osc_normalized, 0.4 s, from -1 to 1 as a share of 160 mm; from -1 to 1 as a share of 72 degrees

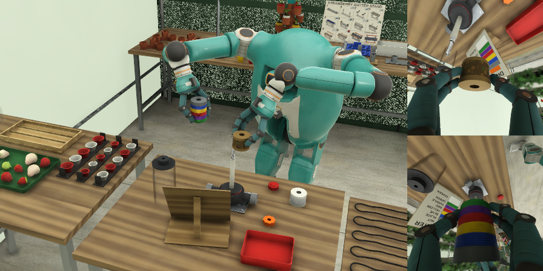R 567 -81 280, 7 46 -88, -99 14 0, 46, tips 0 -32 145, 12 32 147, -12 32 147. L 618 142 292, 52 -28 -81, 47 88 0, 48, tips 0 34 145, 12 -30 147, -12 -32 146. Base. Camera 1661 782 975, -69 -53 -49, -61 79 1

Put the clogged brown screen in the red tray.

[0.000, 0.000, 0.000, 0.000, 0.000, 0.000, 0.50, 0.000, 0.000, 0.000, 0.000, 0.000, 0.000, 0.000, 0.000, 0.000, 0.299, 0.478, -0.183, -0.003, 0.000, 0.146, 0.46, 0.000, 0.000, 0.000, 0.000, 0.000, 0.000, 0.000, 0.000, 0.000, 0.000, 0.000, 0.000]
